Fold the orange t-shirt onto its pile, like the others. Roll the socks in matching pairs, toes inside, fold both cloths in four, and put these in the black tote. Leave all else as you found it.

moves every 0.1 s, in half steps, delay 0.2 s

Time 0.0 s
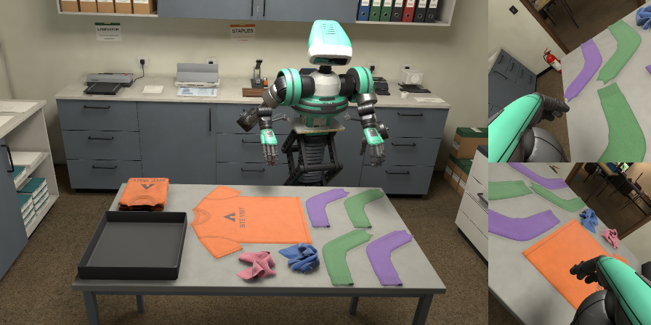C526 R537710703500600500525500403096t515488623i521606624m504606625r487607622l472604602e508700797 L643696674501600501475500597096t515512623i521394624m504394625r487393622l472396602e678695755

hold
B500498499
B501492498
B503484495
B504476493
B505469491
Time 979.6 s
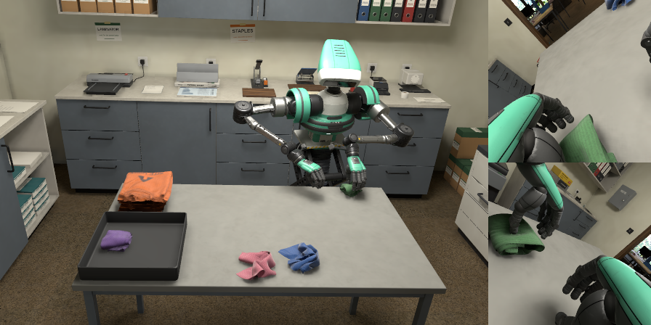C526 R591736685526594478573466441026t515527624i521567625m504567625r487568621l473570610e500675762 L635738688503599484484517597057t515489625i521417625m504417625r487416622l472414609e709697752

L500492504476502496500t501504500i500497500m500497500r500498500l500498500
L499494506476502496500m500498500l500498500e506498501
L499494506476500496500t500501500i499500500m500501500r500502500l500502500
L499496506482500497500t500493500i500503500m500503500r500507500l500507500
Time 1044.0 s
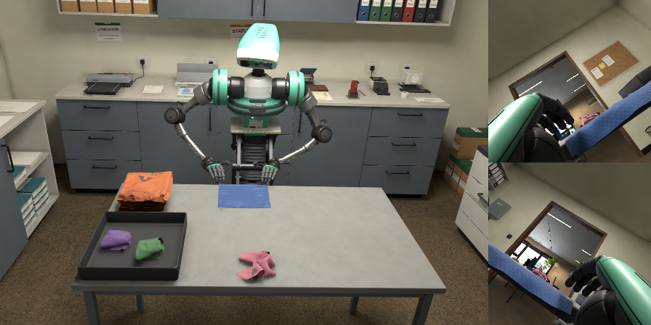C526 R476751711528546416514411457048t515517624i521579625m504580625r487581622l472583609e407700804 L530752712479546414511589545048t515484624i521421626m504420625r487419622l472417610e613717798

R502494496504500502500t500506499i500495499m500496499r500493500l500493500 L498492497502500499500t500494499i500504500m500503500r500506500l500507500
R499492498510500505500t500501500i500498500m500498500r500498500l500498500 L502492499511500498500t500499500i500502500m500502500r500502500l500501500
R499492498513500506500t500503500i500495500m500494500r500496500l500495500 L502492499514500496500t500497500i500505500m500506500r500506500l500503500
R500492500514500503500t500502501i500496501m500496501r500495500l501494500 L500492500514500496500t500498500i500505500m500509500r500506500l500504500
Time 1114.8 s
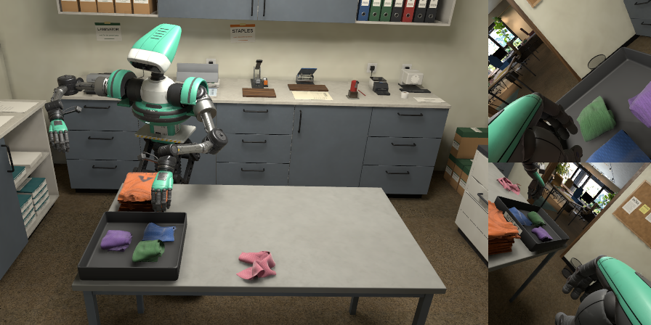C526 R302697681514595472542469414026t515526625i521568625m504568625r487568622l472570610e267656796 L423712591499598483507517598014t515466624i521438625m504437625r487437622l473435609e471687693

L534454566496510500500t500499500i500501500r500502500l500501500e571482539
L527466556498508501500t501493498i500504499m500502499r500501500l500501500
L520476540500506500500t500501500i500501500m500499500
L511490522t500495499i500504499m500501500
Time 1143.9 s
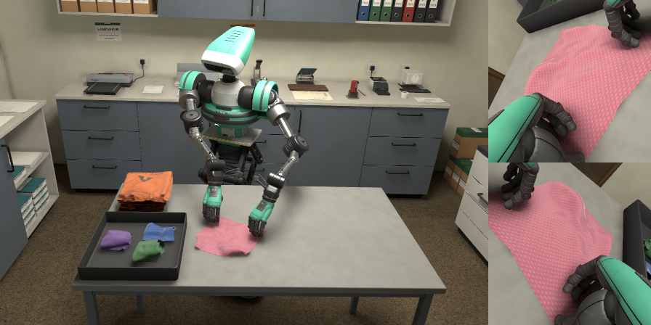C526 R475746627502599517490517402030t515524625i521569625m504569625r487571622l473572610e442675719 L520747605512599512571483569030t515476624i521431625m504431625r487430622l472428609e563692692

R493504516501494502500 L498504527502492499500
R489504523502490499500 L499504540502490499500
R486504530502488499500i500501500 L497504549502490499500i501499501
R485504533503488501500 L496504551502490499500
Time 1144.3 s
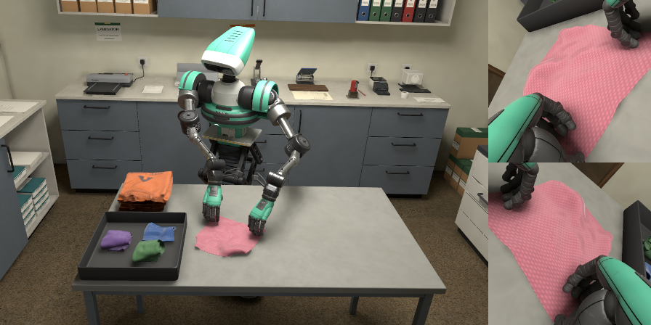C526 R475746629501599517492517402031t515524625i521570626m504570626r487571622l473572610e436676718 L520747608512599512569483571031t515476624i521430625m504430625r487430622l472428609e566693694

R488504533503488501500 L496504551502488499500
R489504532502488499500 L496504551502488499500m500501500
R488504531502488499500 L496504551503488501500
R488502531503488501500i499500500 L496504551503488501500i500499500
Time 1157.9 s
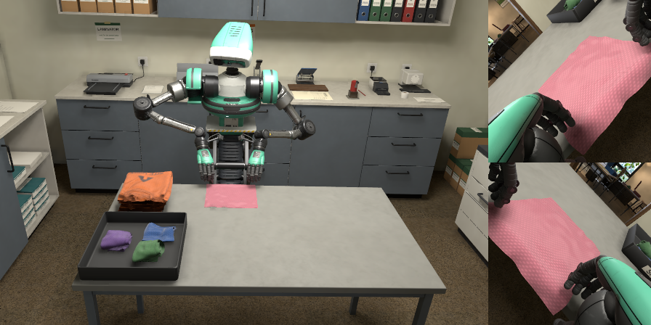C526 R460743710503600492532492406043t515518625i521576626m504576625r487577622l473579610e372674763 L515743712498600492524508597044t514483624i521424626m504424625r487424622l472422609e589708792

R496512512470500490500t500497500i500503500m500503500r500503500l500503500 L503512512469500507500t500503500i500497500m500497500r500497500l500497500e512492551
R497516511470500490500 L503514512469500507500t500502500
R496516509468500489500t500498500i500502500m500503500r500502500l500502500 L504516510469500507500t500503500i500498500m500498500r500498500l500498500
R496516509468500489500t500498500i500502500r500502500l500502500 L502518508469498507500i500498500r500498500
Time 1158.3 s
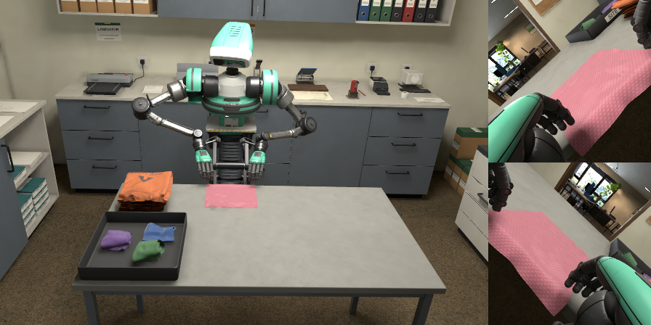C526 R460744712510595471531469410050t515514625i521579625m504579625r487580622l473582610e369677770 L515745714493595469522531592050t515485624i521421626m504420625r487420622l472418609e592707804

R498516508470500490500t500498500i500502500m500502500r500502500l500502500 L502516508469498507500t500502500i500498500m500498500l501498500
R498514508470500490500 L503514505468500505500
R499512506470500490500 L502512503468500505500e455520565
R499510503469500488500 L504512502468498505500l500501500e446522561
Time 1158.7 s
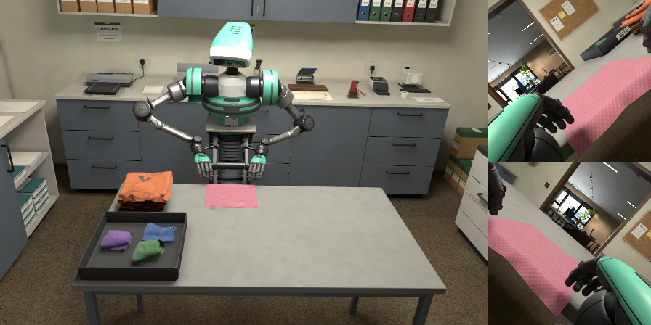C526 R459747713517585450527448419055t515512625i521582625m504582625r487582622l472585610e369683775 L516748715487585449519553583055t515488624i521418626m504418625r487418622l472415609e589709817

R502510499469500488500 L503512501468498505500e452518544
R502510496469500491500i500499500m500499500r500499500l500499500 L501514497471500506500m500501500
R503510493469500491500 L498510492469500507500t500499500
R503510493470500490500t500501500m501500500r500498500 L498508489469500507500t500498500i500502500m500502500r500502500l500501500
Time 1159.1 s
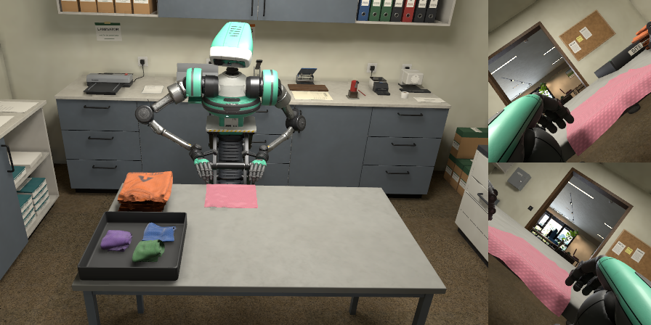C526 R459749713523570433522429433056t515511625i521582625m504582625r487583622l472585610e371689776 L516750715484570431516571569056t515489624i521418626m504417625r487417622l473416609e579713829

R504506491472500489500t500505500i500498500m500499500l500499500e527528486 L498504489469500507500t500495500
R504504488472500489500t500502500m500498500r500498500 L495502489469500507500t500498500m500502500
R505500485473500491500t500501500m500499500r500496500l500496500 L495500484471500506500t500497500i500502500r500504500l500504500
R507498484477500493500t501510499i499494500m500496500r500494500l500493500 L496496482475500506500t501488498i500507499m500504499r500507500l500507500
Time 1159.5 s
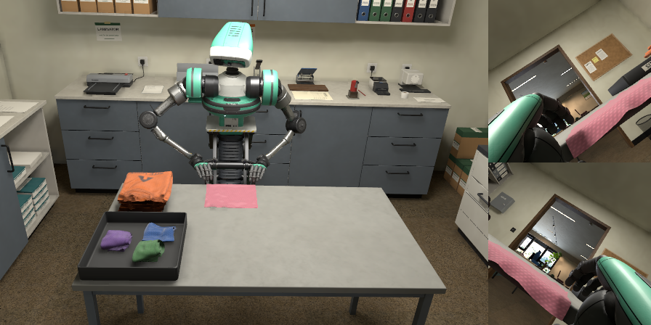C526 R460750712527552419517414451054t515513625i521581625m504582625r487581622l472584610e377695775 L515752713481552417512585551053t515487624i521419626m504419625r487419622l473417609e580714822

R504496488t500502500i500498500m500498500r500498500l500500499 L497494488t500496500i500505500m500505500r500504500l500503500
R501494494500500500500t500504500i500495500m500495500r500495500l500497499 L499494494500500500500t500497500i500505500m500505500r500505500l500503500
R501492497509500504500t499503500i500494500m500495500r500495500l500496500 L499492498510500496500t499499500i500504500m500504500r500505500l500503500
R499492498512500504500m500493500r500495500 L500492500514500496500t500497500i500505500m500505500r500506500l500506500
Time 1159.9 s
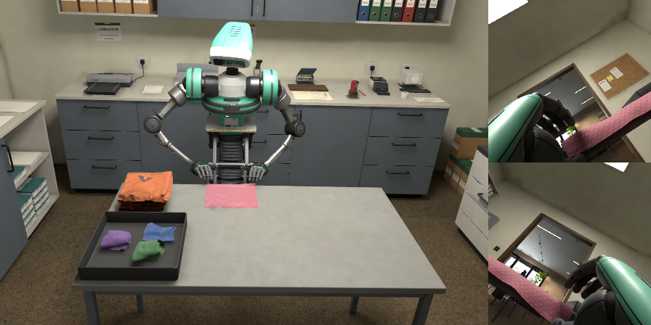C526 R461750708530537412512407465043t516519624i521577626m504578625r487576622l472578610e382700773 L514751709479537409508593536039t516478624i521425625m504423625r487424622l473422610e578717815

R499492498513500506500t500504500i500494500r500495500l500494500 L500494500514500496500i500505500m500505500r500506500l500504500
R502494499513500506500t500504500i500494500m500495500r500495500 L500494500512500497500t500497500i500504500m500505500r500506500l500504500
R502494499511500503500t500504500i500494500m500495500r500495500l500495500 L500494500511502498500t500497500i500505500m500505500l500504500e497498518
R500496500507500500500t500504500m500495500r500496500l500495500 L500496500509502499500t500497500m500505500l500504500
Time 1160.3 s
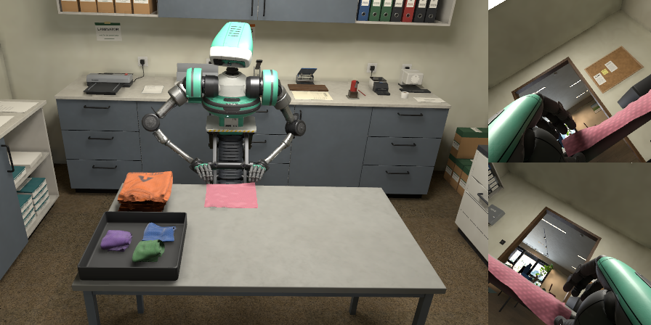C526 R461748708529544415515410458034t515522624i521570626m504571625r487571622l472574609e379697773 L514749709480545413510589543033t515477624i521430625m504429625r487431622l473427610e579716818

Rt500502500m500499500r500497500l500495500 Lt500497500l500504500
R500500500501500502500t501509498i500495499m500498499r500494500l500493500 Lt500497500
R500500500t500502500i500500499m500498500r501500500l501500500 Lt500495499i500503499m500502499r500503500l500505500
Rt500504499i500498499r500497500l500497500 Lt501485496i499509498m500504499r500506500l500506500
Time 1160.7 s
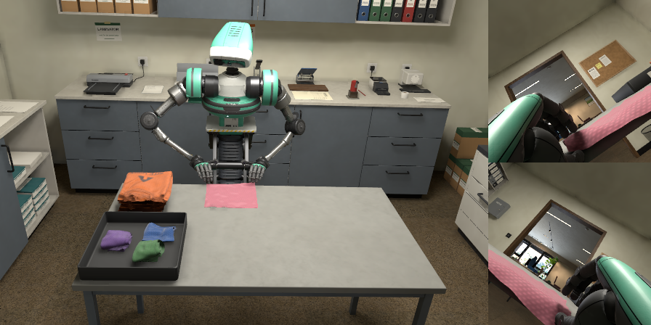C526 R461748708528550418516413453024t515527624i521564626m504567625r487565622l472567609e377695773 L514749709480550416512586549024t515474624i521435625m504435625r487435622l472432610e579715821

Rt499498501i500503501r500503500l500503500 Lt502479493i499512496m500506498
Ri500502501 Lt501485496i500509498r500504500l500504500
Lt500497500i500502500m500503500r500503500l500503500
Lt499503502i500501501m500500501r500503500l500503500
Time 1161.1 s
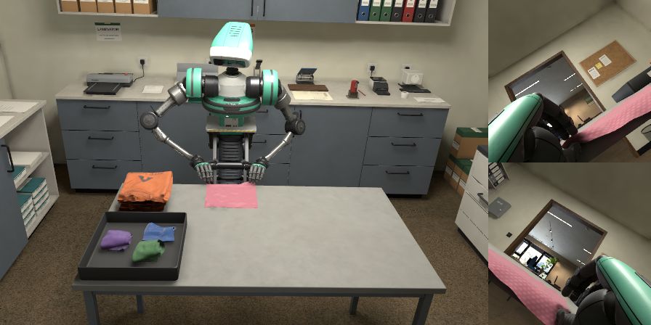C526 R461748708528550418516413453019t515530624i521564625m504564625r487564622l472565609e377695773 L514749709480550416512587549002t516458620i520444623m504440624r487440622l472438610e579715821

Lt499504502m500500501r500503500l500503500
Lt499505502r500503500l500503500
Li500500501m500501501r500503500l500503500
Lt500504501
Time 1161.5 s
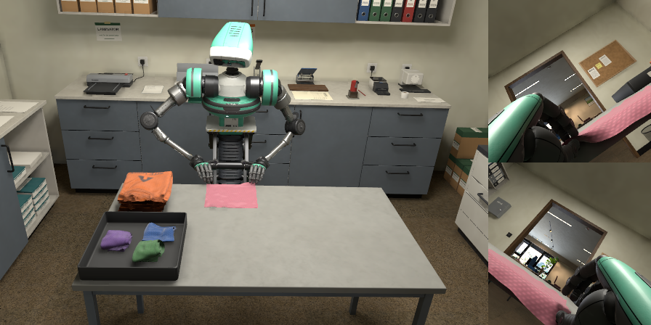C526 R461748708528550418516413453021t515529625i521565626m504564625r487565622l472567609e377695773 L514749709480550416512587549003t516460622i520444624m504441624r487443622l472441610e579715821

Lr500502500l500502500
Lm500501500
hold
Rt500498500i500502500m500502500r500502500l500502500
R499500503499500498500 Lt500502501i500497500m500498500r500497500l500497500
R497500507496500498500t500497500i500503500m500503500r500503500l500503500 L500500500502500499500i501495500m500497500r500493500l500495500
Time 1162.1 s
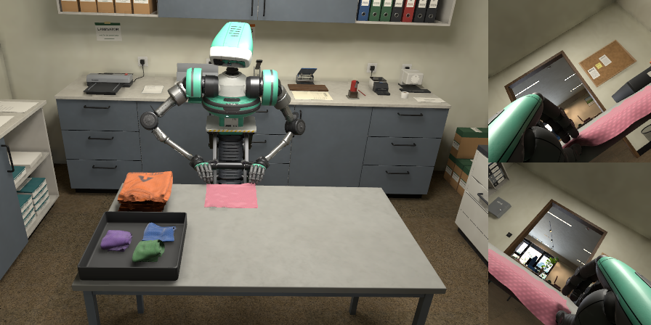C526 R461748708528550418516413453021t515529625i521565626m504564625r487565622l472567609e377695773 L514749709480550416512587549007t515465623i520444625m504442625r487447622l472445610e579715821

R496500509494500499500t500497500i500503500m500504500r500503500l500504500 Lt500503501i501495500m500496500r501493499l500493500
R498502508494500499500m500503500l500503500 L501498502504500500500t500500501i500498500m500498500r500494500l500494500
R500504507493500497500t500495500i500505500m500505500r500505500l500505500 Lr500497500
R499504506492500498500t500497500i500502500m500502500r500502500l500502500 L500498500502500499500t500499500
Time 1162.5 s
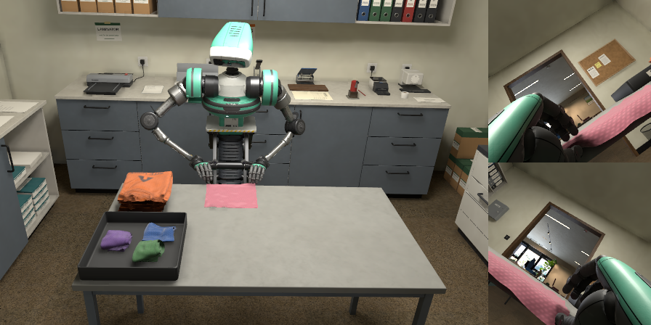C526 R461748709528547417515412455028t515525625i521568626m504569625r487569622l472571609e377696774 L514749709480551416512586550014t515468624i521439625m504439625r488441621l472439610e579715821

R498504501492500498500t500494500i500506500m500506500r500506500l500506500 L500500500502500499500
R500506500491500496500t500498500i500502500m500502500r500502500l500502500
R502510499490500495500t501493500i500507500m500507500r500507500l500506500 L500500500
R502512499488500496500t501498500i500502500m500502500r500502500l500501500
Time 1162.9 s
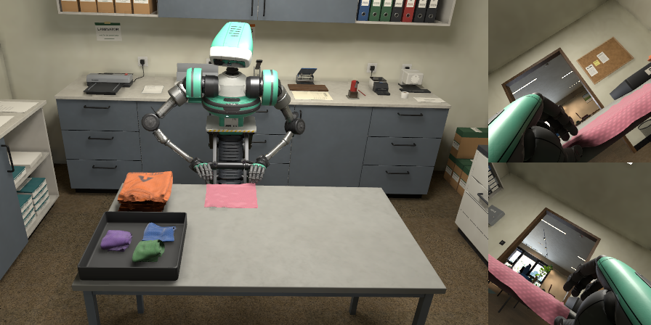C526 R461749710529542414514409461038t514520625i521573626m504574625r487574622l472576609e379698774 L514749709480553418512585551013t515467625i521439625m504439625r487439622l472437610e579715822

R501510497492500498500t500494500i500505500m500505500r500505500l501505500
R501506497494500499500
Ri500503500
Rl500501500
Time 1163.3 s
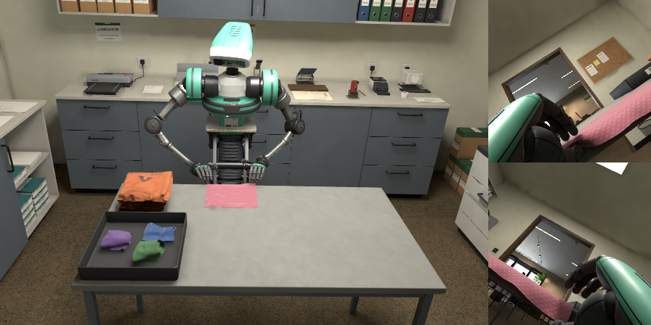C526 R461751709530534411511406468049t515515625i521579626m504579625r487580622l473582609e382701773 L514749709480553418512585552013t515467625i521439625m504439625r487439622l472437610e579715822

hold
hold
R512500500
R528500499
R541500498
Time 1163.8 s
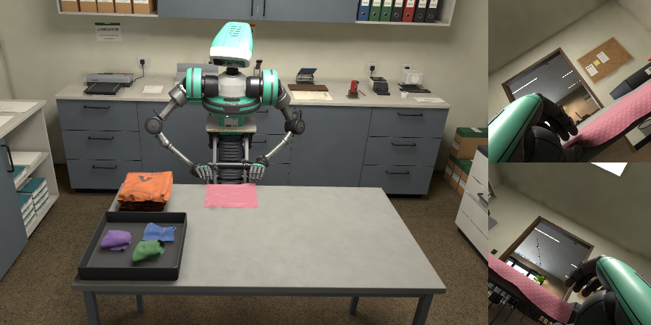C526 R462751709530534411511406468052t515513625i521580626m504580625r487580622l473583609e383702773 L514749709480553417512585551013t515467625i521439625m504439625r487439622l472437610e579715822

R548500499 L500500500
R548500499e531518486
R543500497e528514485
R535500495
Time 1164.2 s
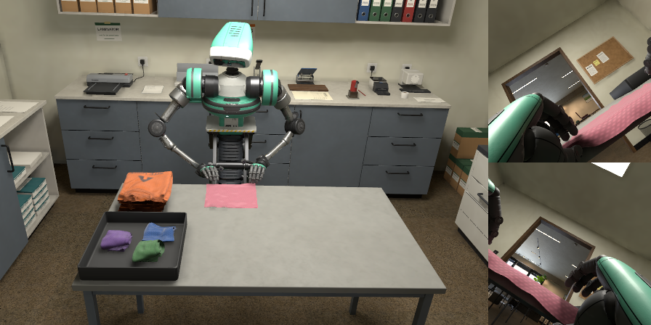C526 R470751709530534411511406468052t515513625i521580626m504580625r487580622l473583609e387705772 L514749709480553418512585552013t515467625i521439625m504439625r487439622l472437610e578715822

R529498494t500501500
R523498495
R518496496t500503500i500497500m500497500r500497500l500498500
R512492497503500501500t501505500m500498500l500497500
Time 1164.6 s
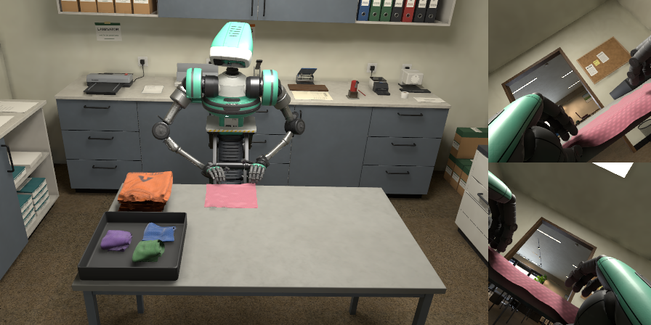C526 R478751707530534411511406468051t515514625i521580626m504580625r487580622l473583609e393708769 L514749709480553418512585551013t515467625i521439625m504439625r487439622l472437610e578715822

R505488497506500501500t500502500m500498500l500499500
R499488498508500502500t500501500r500496500l500495500
R494488499509500504500t501509498i500494499m500497499r500494500l500493500
R493490500508500505500t500502500i500497500m500498500r500498500l500499500
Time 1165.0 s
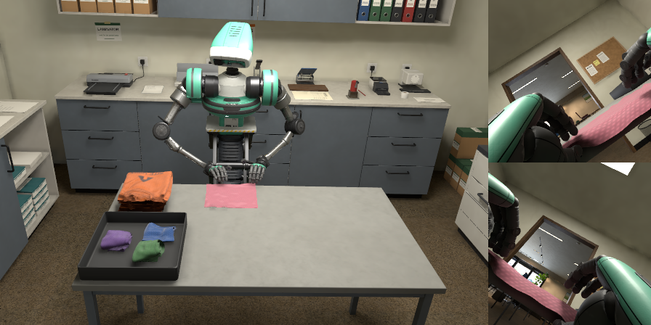C526 R479749707530538412512407464045t515517625i521577626m504578625r487577622l473580609e392707769 L514749709480553418512585551013t515467625i521439625m504439625r487439622l472437610e578715822

R486494499507500503500t500504500i500495500m500495500r500496500l500497500
R478496499506500501500i500497500m500496500
R469498500506500501500t500504500i500496500m500495500r500496500l500496500
R467498499507500503500t500502500i500498500m500499500r500496500l500495500
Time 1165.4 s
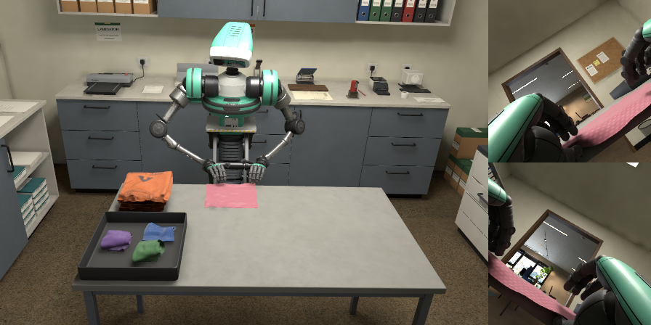C526 R476748707529543414514410459035t515522624i521572625m504573625r487572622l472574609e388704770 L514749709480553418512585551013t515467625i521439625m504439625r487439622l472437610e578715822

R464498499507500503500t500510498i500495499m500498499r500495500l500495500
R467500499506500501500t500503500i500497500m500496500r500498500l500498500
R469500500504500500500t500506499i500496500m500498500r500497500l500497500
R469500500503500501500t500498501i500500501r500499500l500499500
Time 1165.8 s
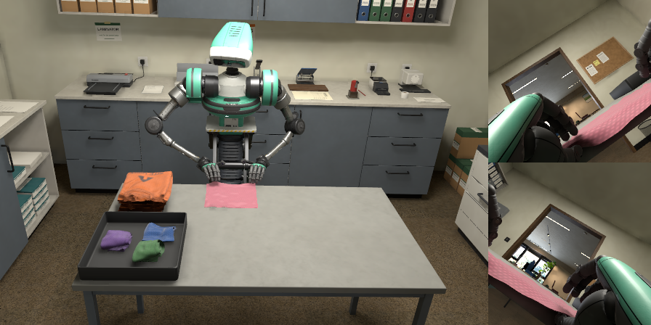C526 R470748707528547416515412456026t515528624i521568625m504571625r487567622l472570609e384701771 L514749709480553417512585551013t515467625i521439625m504439625r487439622l472437610e578715822

R472500501503500501500m500499500r500498500l500498500e482480502
R477500500503500501500t500505499i500497499m500498500r500497500l500496500
R484500500t500501500i500498499r500500499l500499500
R491500501501500502500t500502499i500497499m499500500r500498500l500498500
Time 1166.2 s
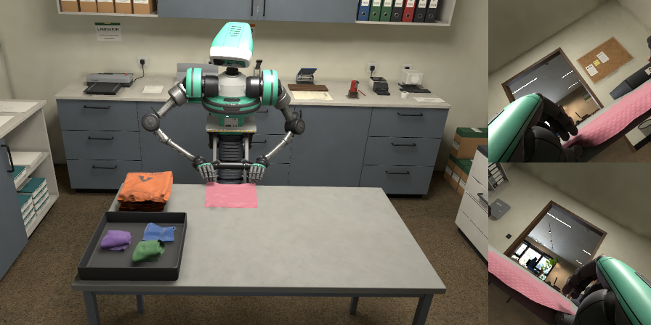C526 R463748707528549418516413453023t515529624i521566625m504568625r487564622l472567610e379696773 L514749709480553417512585551013t515467625i521439625m504439625r487439622l472437610e578715822

R498500501t500507498i500495499m500499499r500498500l500498500
Rt500499500i500501500m500500501r500499500l500499500
Rt500504499i500499500m500498500r500499500l500499500
Rt501509498i500497499m500497499r500499500l500499500
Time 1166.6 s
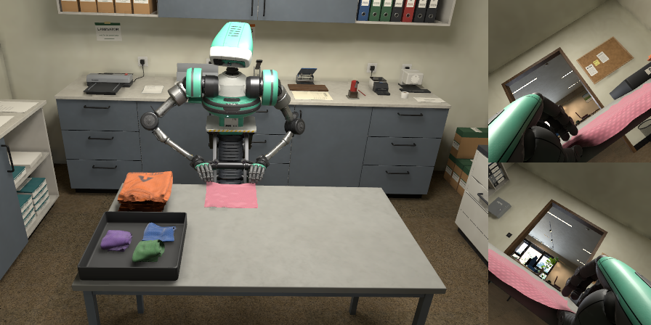C526 R462748707528550418516413453015t515534623i521562624m504567624r487563622l472565610e378696773 L514749709480553418512585551013t515467625i521439625m504439625r487439622l472437610e578715822

Rt501511497i500495499m500496499
Rt499494502i500503501m500501501r500502500l500502500
Rt499489503m500501501r500504500l500504500
Rt499489503r500503500
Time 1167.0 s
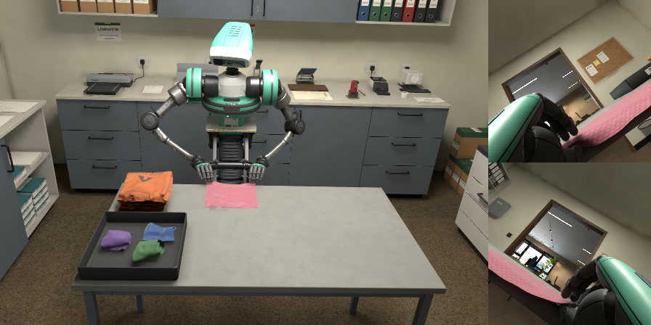C526 R462748707528550418516413453007t516540621i521560624m504564625r487562622l472564610e378696773 L514749709480553418512585551013t515467625i521439625m504439625r487439622l472437610e578715822

hold
Rt500500501i500499500m500499500r500499500l500499500
Rt500504500r500495500l500494500
R498498501503500501500t500501500i500500501r500497500l500497500
R497498502t500502499i500499500r500497500l501497500
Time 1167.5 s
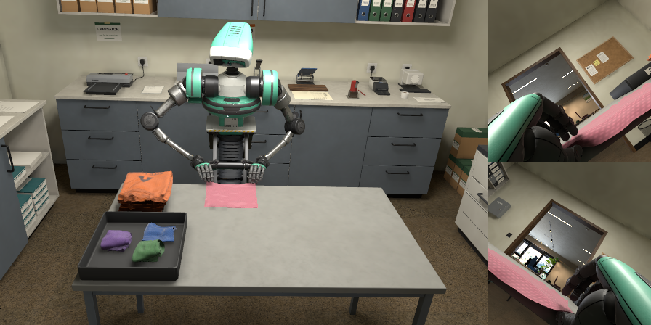C526 R462748707528550418516413453019t515530625i521564625m504565625r487564622l472567610e378696773 L514749709480553418512585551013t515467625i521439625m504439625r487439622l472437610e578715822

R497498502503500501500t500506498i500497499m500498499r500497500l501497500
R497500502503500501500t500502500i500497500m500497500r500499500l501500500
R497500502503500501500t500503500i500497500m500499500r500498500l500498500
R498498501503500501500t501509497i500494498m500498499r500498500l500498500
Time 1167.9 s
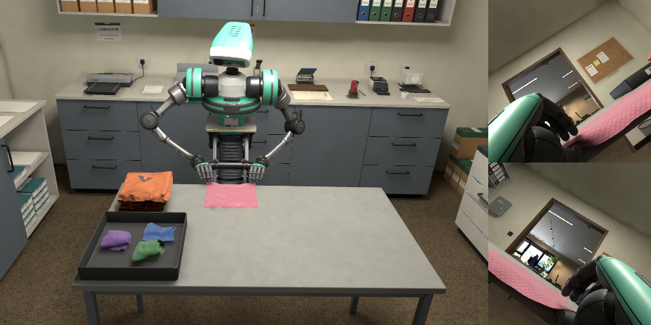C526 R462748708528552419517414451013t515535623i521562625m504563625r487560622l473562610e377695774 L514749709480553418512585551013t515467625i521439625m504439625r487439622l472437610e578715822

Rt500498500i500499500m500499500r500502500l500501500
Rt500496501r500502500
Ri500503501
hold
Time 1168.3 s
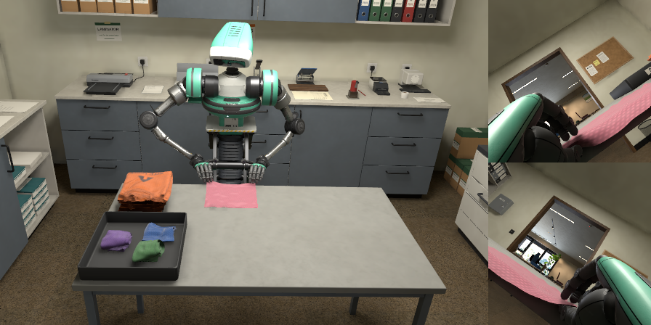C526 R461748708527553420517415450005t516539622i521558624m504561624r487559622l473561610e376694774 L514749709480553418512585551013t515467625i521439625m504439625r487439622l472437610e578715822

hold
Rt500501500r500497500l500496500 Lt500498499i500499500r500504500l500503500
Rt500506499i500497500m500499500r500495500l500495500 Lt500493498i500502499m500501499r500505500l500505500
Rt500502500i500498500m500498500r500499500l500499500 Lt500498500i500501500m500502500r500502500l500502500
Rt500503499m500499500r500497500l500498499 Lt500498499m500501500r500502500l501502500
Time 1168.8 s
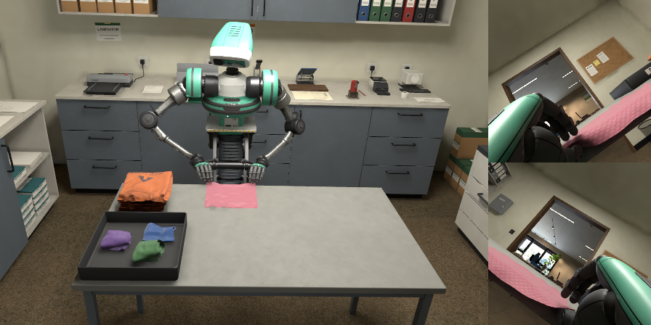C526 R461748708527553420517415450012t515533624i521560625m504561625r487560622l473562610e376694774 L514749709480553418512585551013t515467624i521439625m504439625r487439622l472437610e578715822

Rt501509497i500495498m500497499l500497500 Lt501491497i500504499m500502499
Rt500499500i500499500m500500501r500499500l500499500 Lt502482493i500509497m500505498r500502500l500502500
Rt500504499i500497499m500499499r500498500l500498500 Lt503477489i500512495m501507497
Rt499495502i500502501m500500501r500501500l500501500 Lt503480490i499512495
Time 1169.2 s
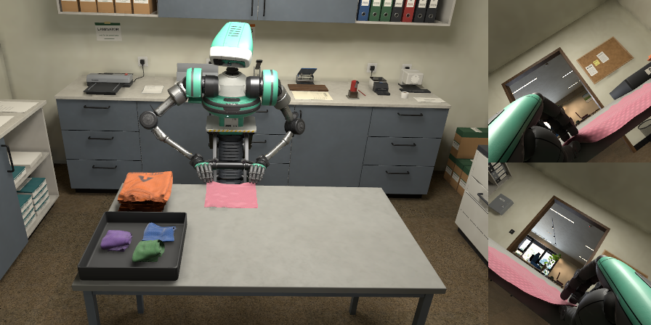C526 R461748708527553420517415450001t516541622i521556624m504559625r487556622l472558609e376694774 L514749709480553418512585551002t516458622i521442624m504441624r487443622l473441610e578715822

Rt500505499i500497499m500498499r500498500l500498500 Lr500501500
Rt501514495i499493498m500495499 Lt502482492i499512496m500503499l500501500
Rt503524489i499487495m500492497r500497500l500497500 Lt503481491i500513495m500504499
Rt503524488i499486494 Lt503480490i500514495r500501500
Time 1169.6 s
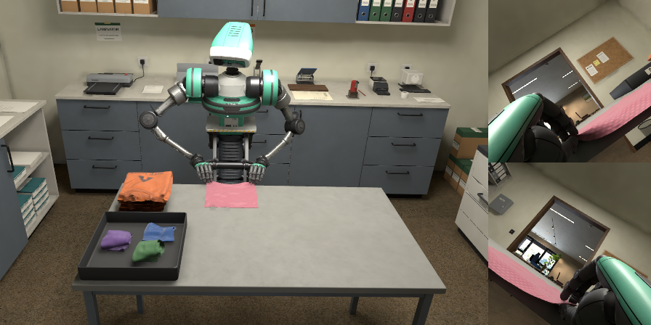C526 R461748708527553420517415450001t515541623i521555624m504558625r487555622l472557609e376694774 L514749709480553418512585551000t515455621i520442624m505444623r487445622l472442610e578715822

Ri499485494m501494498r500498500l500498500 Lt503480490i499515494m500505498l500501500
Lm500505498r500501500
Rt504522489i499484494 Lr500501500l500501500
Rr500499500l500499500 Lt503479490
Rm500494497
R500496500503500501500t504523488i499483493r500499500l500499500 L499496498503498501500i499516494m500505498
R501488497507500500500 L501488497507498500500t503479489m500506498r500501500l500501500
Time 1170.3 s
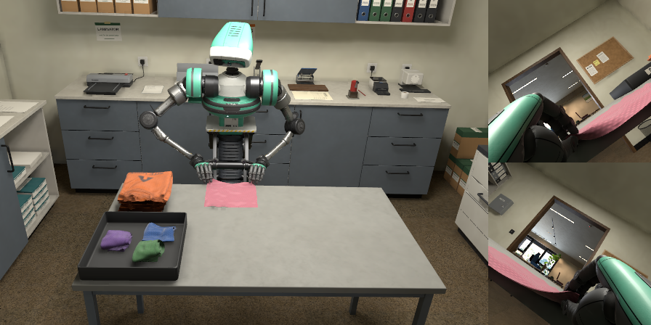C526 R461748708527553420517415450000t515545622i520556625m504554624r487551622l472553609e376694774 L514749709480553417512585551000t516454621i521441625m504444624r487446622l472444610e578715822

R500478493513500502500 L500478493514500501500
R500472488517500501500 L501472490519500500500i498517494
R501470486522500501500 L502470487520500502500r500501500l500501500e467510527
R500472484522500501500 L502468485520500502500t502478489m501506498e494504501
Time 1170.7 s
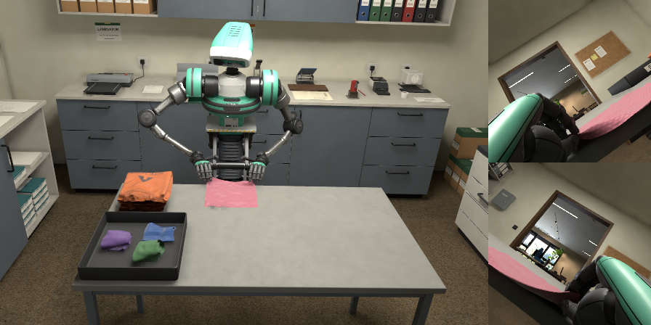C526 R461744707527560425518420443000t514545622i519556625m504553624r487551622l472553609e374691774 L514746708481561423512579560000t517454622i523441625m504446624r487447622l472445610e574716827

R500472481520500502500 L500468481520502502500i497517493e531494467
R501474478520500502500 L499472479520502502500m501506497r500501500l501501500
R501476476523500503500 L500478477522500501500t503477488i498518493
R502474473523500500500 L501478476524500501500
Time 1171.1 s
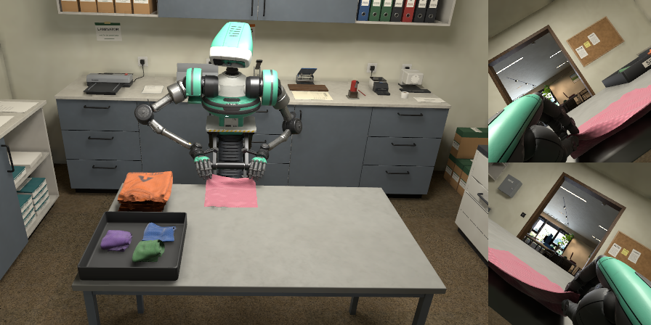C526 R461739703526571435518430431000t514545622i519556625m504553624r487551622l472553609e371685773 L514740704479571433511570570000t515454622i521441625m504446624r487448622l472446610e579716821

R501476476521500499500 L501480476523500500500
R500482481515500502500 L500484481517500501500
R500488488510500501500 L500490488510500501500
R500494493
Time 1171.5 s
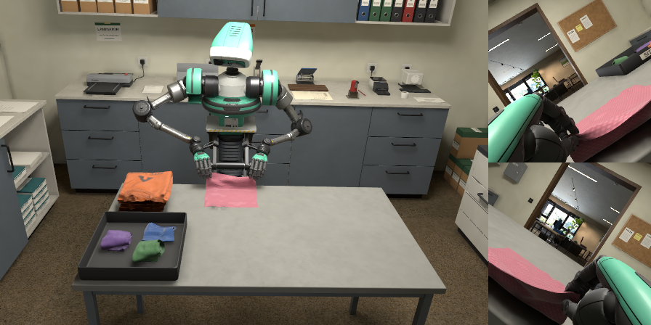C526 R462735699526580446518441422000t514545622i519556625m504554624r487551622l472553609e370681772 L515736700480580443511559580000t516454622i522441626m504446624r487449622l473447610e586712809

hold
hold
hold
R499496491507500500500 L500494488507500500500
R500490481515500502500 L501488478515500502500
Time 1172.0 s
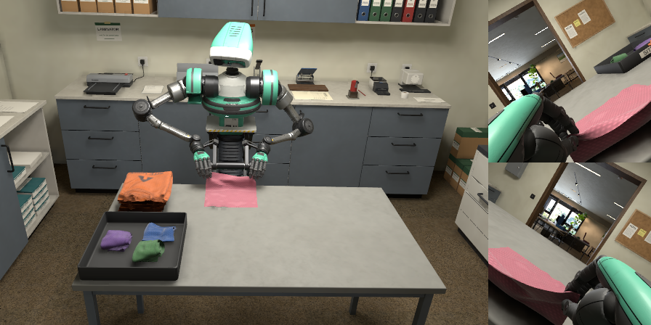C526 R462734698526581448518443420000t514545622i519556625m504554624r487551622l472553609e370680771 L515736699479581446511557581000t516454622i522441626m504446624r487449622l473447610e588711806

R502484468523500503500 L503484470523500503500
R503482463527500502500 L503484463527502502500
R504482460529500501500e511468465 L503484458529502501500
R503484458529500501500e513468464 L502486461531500500500
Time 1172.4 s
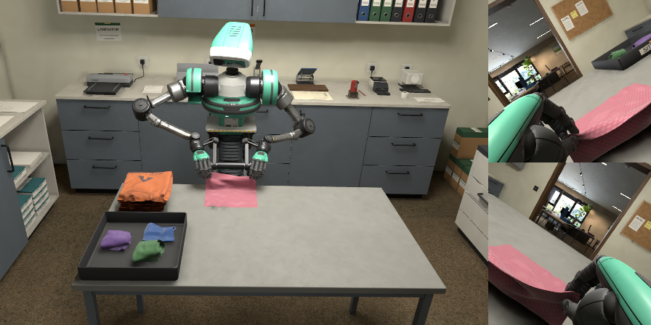C526 R462733693525588459519454413000t514545622i519556625m504554624r487551622l472553609e370676767 L515733695478587456510547588000t516454622i522441626m504446624r487449622l473447610e590707794

R501488460529500501500r500499500e517472463 L502488461531500500500
R502494461529500501500e521472461 L501494460529500501500
R503498458529500501500 L501498460527500502500
R503502458527500502500 L501502460527500502500
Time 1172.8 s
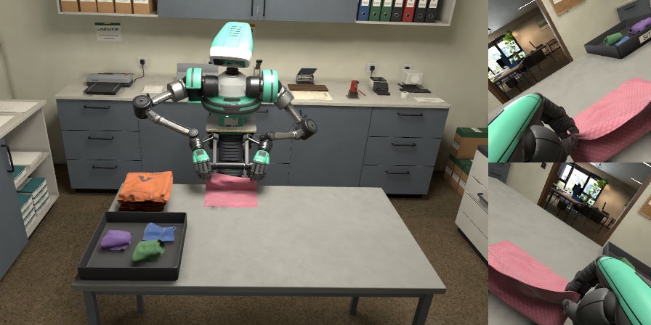C526 R462730686525594476519471406000t514545622i519557625m504554624r487551622l472553609e373671761 L516731688478594474510529595000t516454622i522441626m504446624r487449622l473447610e589704783

R501504460527502502500 L503504458527500502500
R501508460527502502500 L503506458527500502500
R503510458527500502500 L503510458527500502500
R504512460527500502500 L503512458526500500500
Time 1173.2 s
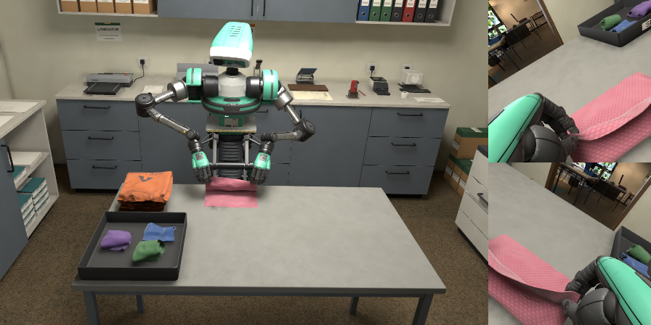C526 R463731677523597498519493402000t514545621i519557626m504554624r487550622l472553609e380666750 L516732678477597496510506599000t516454622i522441626m504446624r487449622l473447610e582701768

R503514463526500500500 L502514461524500501500
R501516464524500501500 L501516464524500501500
R501520464523500503500 L501518464522500501500
R502522468522500501500 L502520466521500499500
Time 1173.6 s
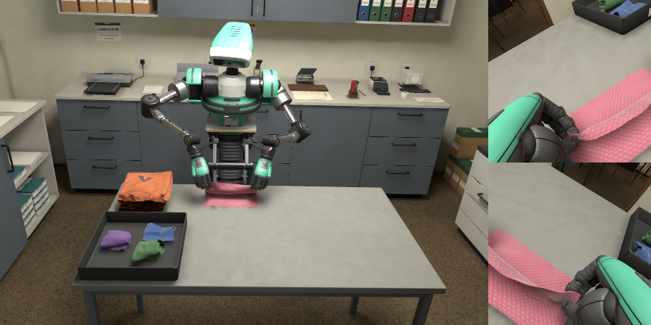C526 R463734670523596515520511403000t514545621i519557626m504554624r487550622l472553609e387665744 L516735671476596513510489599000t516454622i522441626m504446624r487449622l473447610e576699760

R501518476517502501500 L502518473516500500500
R501512483512502500500t504522489 L501512483512500500500
R500506493506500501500 L500506493
hold
